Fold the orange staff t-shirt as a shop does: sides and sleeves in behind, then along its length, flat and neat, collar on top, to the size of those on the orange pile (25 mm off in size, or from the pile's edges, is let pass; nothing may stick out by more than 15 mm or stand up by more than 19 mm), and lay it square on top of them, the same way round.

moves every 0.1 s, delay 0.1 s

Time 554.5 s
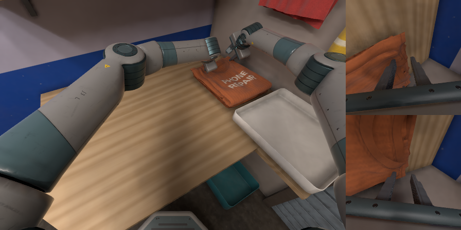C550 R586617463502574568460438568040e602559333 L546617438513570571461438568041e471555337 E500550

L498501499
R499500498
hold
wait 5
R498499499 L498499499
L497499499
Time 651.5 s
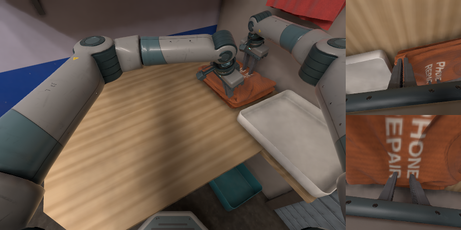C550 R605622431522596517452496587034e601551335 L564612373539589523458495591005e454552341 E500550

R501502499
R501503500
R501503500
R502503500
hold
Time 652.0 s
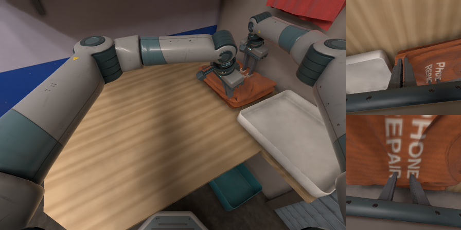C550 R606623431522596516452496587034e600551335 L564612373539589523458495591005e454552341 E500550

hold
hold
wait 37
R501499499 L498499499
R501496499 L497498498
R501491498 L495497497501499499500
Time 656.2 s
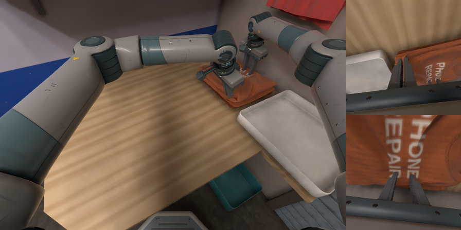C550 R606623432522596516452497587034e599552336 L564612373539589523458495591005e454552341 E500550

R501487498 L493496496
R501483497 L491496495501498498500
R500482497 L490495495501498498500
R499482495 L489495495502498498500
R500483494 L490495495502499498500
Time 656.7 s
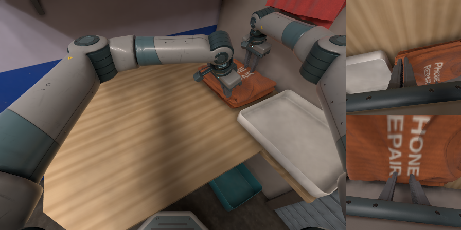C550 R606619431522596517452496587034e600549335 L561611371540588525456495590005e451552341 E500550

R502484491 L490495495502499498500
R504486488 L490495495501499498500
R505487485501500500500 L489495495501498498500
R505487482 L490495494501498498500
R506488480 L489495494502498498500
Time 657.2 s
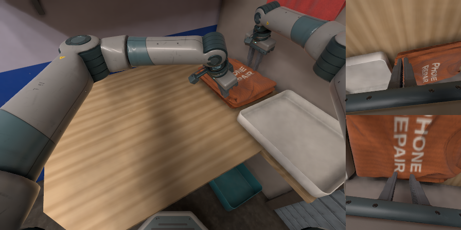C550 R608613428523596517452496587034e606546332 L558609370542587527454494589005e446552341 E500550

R507490478 L489495494
R507492477 L490495494502499498500
R507493477 L491496496
R506495480500500501500 L492496496501499499500
R505496484 L494497497500499499500
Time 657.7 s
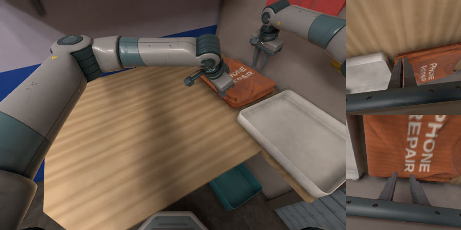C550 R611610420523596518452495587034e617543326 L554608368543585530453493588005e441552341 E500550

R502498489 L496498497
hold
hold
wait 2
L498499501501500499500
L497499503502500497500
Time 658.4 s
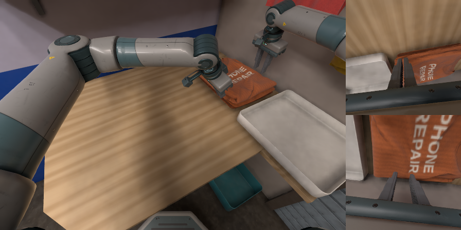C550 R612610417522596518452495587034e622543323 L553607368544585530452493587005e439552341 E500550

L496500506503500495500
R499498499 L494500508503500493500
L493501511504500491500
L492501514505500489500
L491502516506500487500
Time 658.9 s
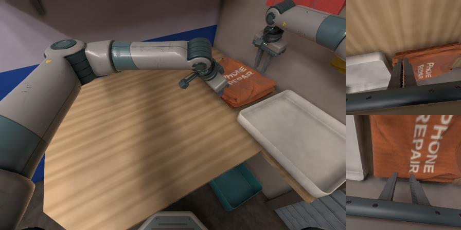C550 R612610417522596518452495587034e622543323 L552608370549581533451494587005e434555341 E500550

L491502517506501487500e470525494
L490501517506501486500e471525493
L490501518507501486500
L491502517506501486500
L490502517507500486500
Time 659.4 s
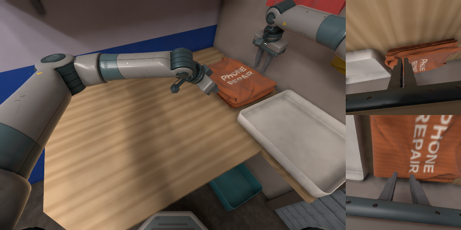C550 R612610417522596518452495587034e622542323 L549609377562569538451495587005e423564339 E500550

L490502517506500486500
L490502517506500486500
L490501518506501486500
L491502517507501486500
L490502518507500486500
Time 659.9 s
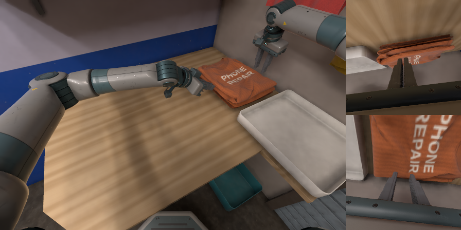C550 R612610417522596518452495587034e622542323 L546610384573554543451497587005e414575334 E500550

L491502517507500486500
L491501517506500487500
L492501515506500488500
L492501514505500489500
L493501511504500491500
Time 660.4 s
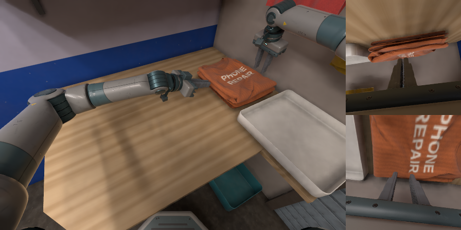C550 R612610417522596518452495587034e622542323 L543611391581535546451499587005e408588328 E500550

L494501509503500492500
L495500506503500494500
hold
hold
hold
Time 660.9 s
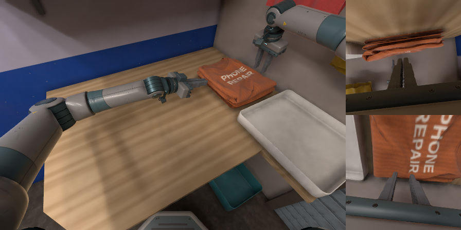C550 R612610417522596518452495587034e622542323 L541612395584527547451500587005e407592326 E500550

hold
R498498496500500500496
R496497494500500500493
R493496490500500501500
R490495486499500502496
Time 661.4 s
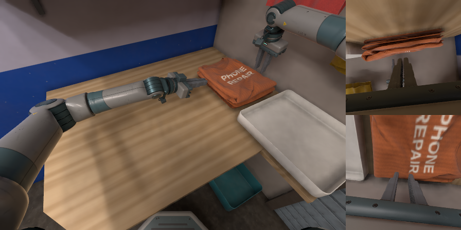C550 R612610417522596518452495587027e623542323 L541611395584526547451499587005e407593326 E500550

R487495482
R484494478498499503497
R481494475498499503500
R479494472498500504496
R477495470498500504500
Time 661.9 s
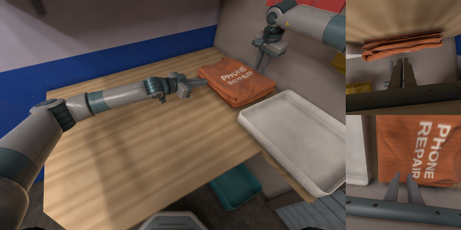C550 R607608410519597517451495587020e627541320 L541611395584526547451500587005e407593326 E500550

R476496469498500504497
R475497469497500504500
R473498468497500504497
R471499466497500504500
R468501463497499504500
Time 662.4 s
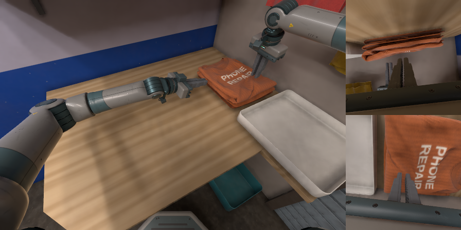C550 R598607399514598514451494587010e632541316 L541611395584526547451500587005e407593326 E500550

R465502461498499504500
R464503459498500504500e506501495
R464504461498500504500e504499496
R467504464497500504503e502499498
R473505470497500504503e501502499
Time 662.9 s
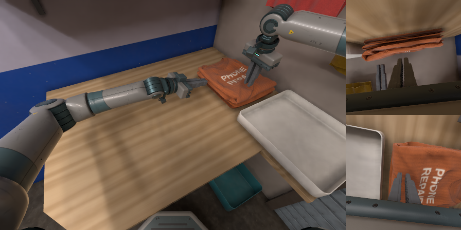C550 R586609385510599512451494587010e635541313 L541612395584526547451499587005e407593326 E500550

R479506476497500504495e501506500
R486508483e501508500
R491510488e500508501
R494511493e499508502
R496513495e498506502
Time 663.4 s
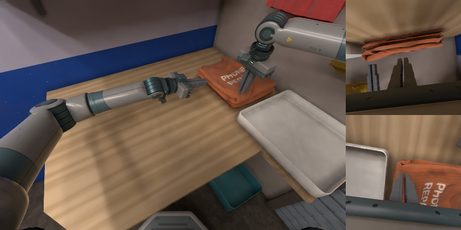C550 R578612377505599509452495587006e637543312 L541612395584526547451499587005e407593326 E500550

R497513496e498506502
R498513497 L499499499
R498511498
R499511498
R499510498
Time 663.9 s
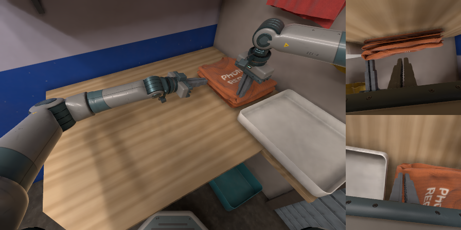C550 R577616375505599509452495587006e637544312 L541611395584526547451500587005e407592326 E500550

R499509498
R499507499
R499506499
R499505499
R499505499
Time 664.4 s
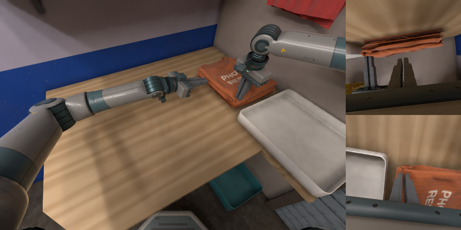C550 R577619375505599509452495587006e637546312 L541611395584526547451500587005e407592326 E500550

hold
R499503499
hold
hold
hold
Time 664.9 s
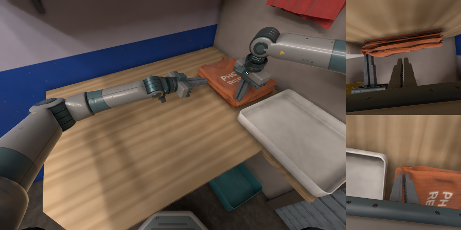C550 R577621375505599509452495587006e637546312 L541611395584526547451500587005e407592326 E500550

hold
hold
hold
R500499499
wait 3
R500500499
R500500498
R500501496
R501501495
R501502495
R500502496
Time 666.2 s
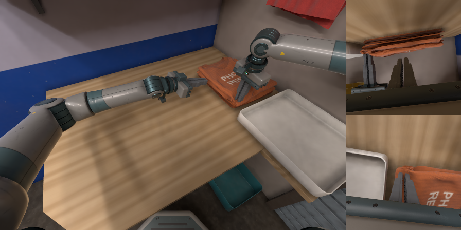C550 R578622375505599509452495587006e637547311 L541611395584526547451500587005e407592326 E500550

R500503497
R500503497
R500504498
R500505498
R500505498
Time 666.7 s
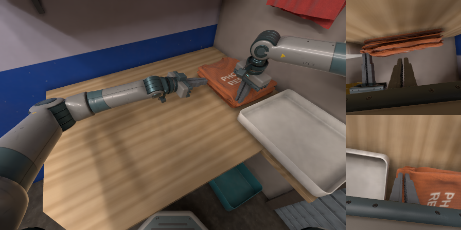C550 R578623374505599509452495587006e638547311 L541611395584526547451500587005e407592326 E500550

R500505498
hold
hold
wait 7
R500500498
R500497498
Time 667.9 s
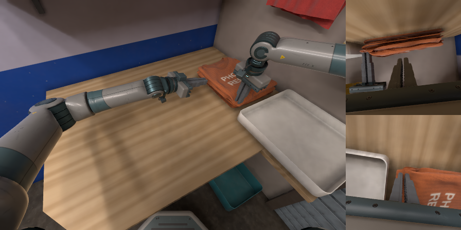C550 R578623374505599510451494587006e638548311 L541611395584526547451500587005e407592326 E500550

R500491499
R501486499
R501483500
R501481500
R502482501
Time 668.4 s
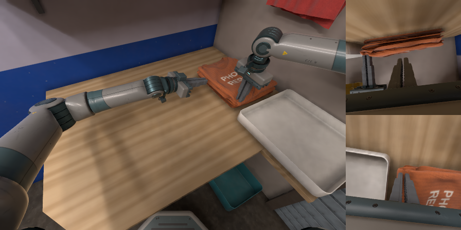C550 R578620374505599509452495587006e638546311 L541611395584526547451500587005e407592326 E500550

R504483502
R507485504
R510486506
R513487508
R515488510
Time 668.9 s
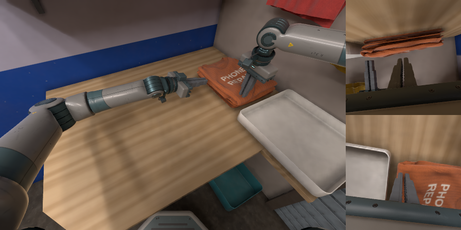C550 R581614375505599509452495587006e638544310 L541611395584526547451500587005e407592326 E500550

R517490511
R518492512
R516494511
R513495508
R508497505
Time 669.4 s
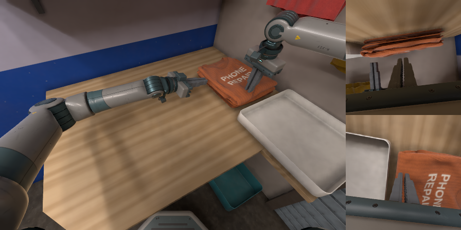C550 R587611380505600509452495587006e639543309 L541611395584526547451500587005e407592326 E500550

R504497502500500499500
hold
hold
R499499499
hold
R499500499
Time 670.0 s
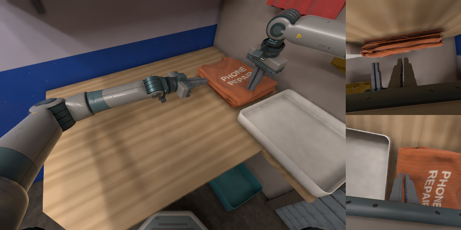C550 R589611381506599508451495587006e639543309 L541611395584526547451500587005e407592326 E500550

R501505500
R502511501500500501500
R503518500
R502523499
R501526498
R500525498e499508501
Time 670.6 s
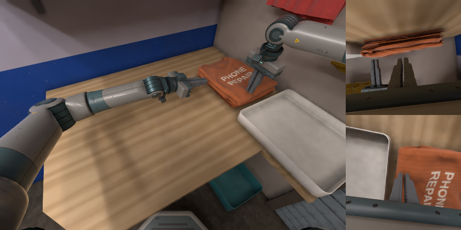C550 R590615381505600508451495587006e640545309 L541611395584526547451500587005e407592326 E500550

R500522497e499508502
R500516498
R500510498
R500507498
R500506498
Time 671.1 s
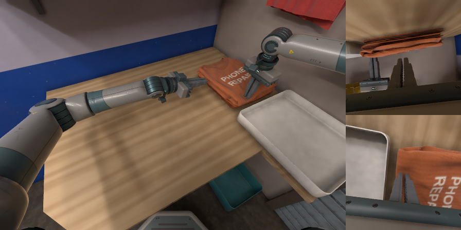C550 R590624381505600509452495587006e640549309 L541611395584526547451499587005e407593326 E500550

hold
R500503498
R500500498
R500493498
R500486498
R503478499
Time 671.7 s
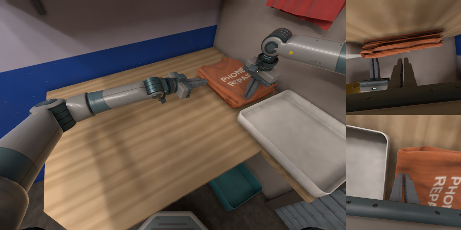C550 R590623381504600509452494587006e640549309 L541612395584526547451500587005e407593326 E500550

R505473502
R510474505501500499500
R513479508501500498500
R518486511501500497500
R521492512501500497500
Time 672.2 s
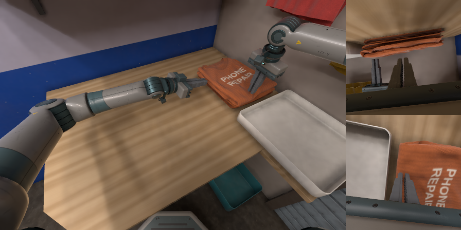C550 R593615383505599509451495587006e640545308 L541611395584526547451499587005e407593326 E500550

R522496514
R522501513
R516509509501500499500
R510518504
R504524500
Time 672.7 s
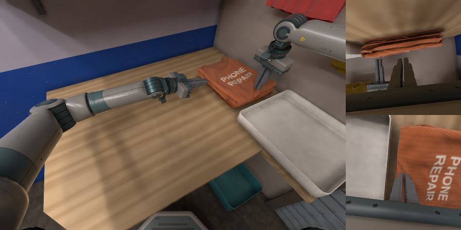C550 R601616388507599510451495587006e640545308 L541612395584526547451499587005e407593326 E500550

R502525498
R500521498
R500516498
R500511498
hold
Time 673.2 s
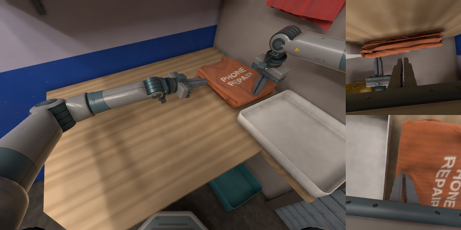C550 R602624388508599510451495587006e641549308 L541612395584526547451500587005e407593326 E500550

R499503499
hold
R499500499
R499497499
R499490498
R500483499
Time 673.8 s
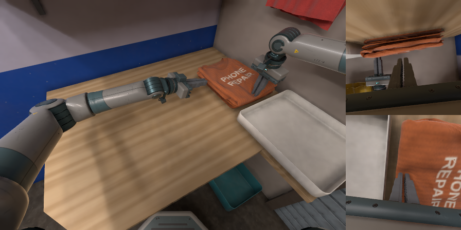C550 R602624388508599510451495587006e641550308 L541612395584526547451500587005e407593326 E500550

R502475501500500499500e498487501
R505471504501500498500
R508473506
R512478508502500497500
R517484510502500497500
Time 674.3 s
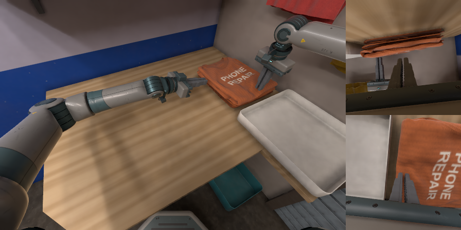C550 R604615389509599511451495587006e641545308 L541611395584526547451500587005e407592326 E500550

R521489512502500496500
R521493511502501496500
R517495510
R511497506
R506497503
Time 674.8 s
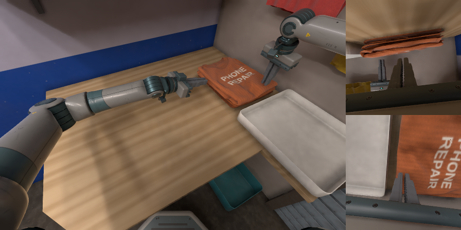C550 R611612393513598513451495587006e640543308 L541611395584526547451500587005e407592326 E500550

hold
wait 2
R499499499
R500499499
R504502502502500497500
R508506505503500495500
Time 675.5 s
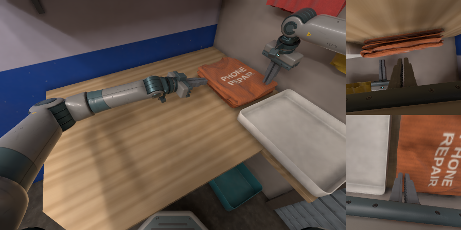C550 R612612394514598514452495587006e640543308 L541611395584526547451500587005e407592326 E500550

R508514504503500495500
R505521502502500496500
R502525500
R501525498
R500521498
